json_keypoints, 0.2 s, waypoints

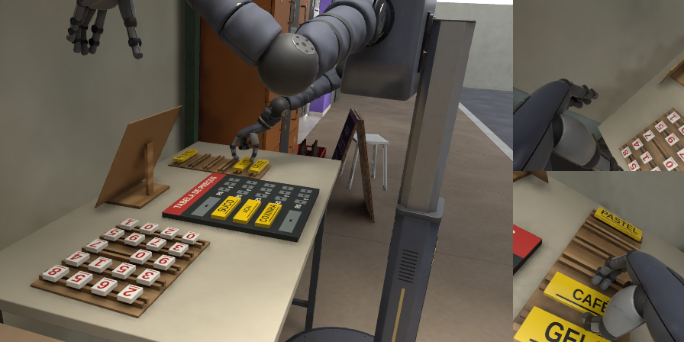R 512 -150 897, -4 22 -98, 99 17 0, 42, tips 15 19 124, 23 75 125, 7 75 125, -10 40 66, -22 39 59. L 435 554 1291, 0 0 -100, -100 0 0, 96, tips 15 12 123, 21 -106 124, 4 -106 125, -13 -107 122, -28 -104 102. Base. Camera -164 1169 1344, 40 -86 -32, -89 -44 6
{"right": {"points": [516.8, -176.2, 1013.7, 481.7, -155.2, 896.7, 542.4, -144.9, 896.6], "thumb": [15.4, 18.6, 124.0], "index": [23.4, 75.0, 125.0], "middle": [6.9, 75.3, 124.7], "ring": [-10.1, 40.1, 66.0], "little": [-21.7, 39.5, 59.4]}, "left": {"points": [435.3, 554.3, 1411.5, 377.3, 554.2, 1291.5, 493.3, 554.2, 1291.5], "thumb": [15.0, 12.0, 123.1], "index": [21.1, -105.6, 124.2], "middle": [4.0, -106.2, 125.3], "ring": [-12.6, -106.9, 121.5], "little": [-28.2, -104.4, 102.2]}, "base": [0.0, 0.0, 0.000]}

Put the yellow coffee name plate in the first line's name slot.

{"right": {"points": [517.5, -175.9, 1001.2, 482.6, -155.1, 884.2, 543.4, -144.7, 884.1], "thumb": [15.3, 18.6, 123.9], "index": [24.4, 75.3, 125.0], "middle": [6.9, 75.5, 124.8], "ring": [-10.1, 40.3, 66.1], "little": [-21.5, 39.5, 59.4]}, "left": {"points": [435.7, 555.0, 1410.5, 377.7, 554.9, 1290.5, 493.7, 554.9, 1290.5]}, "base": [-0.1, 0.0, 0.000]}
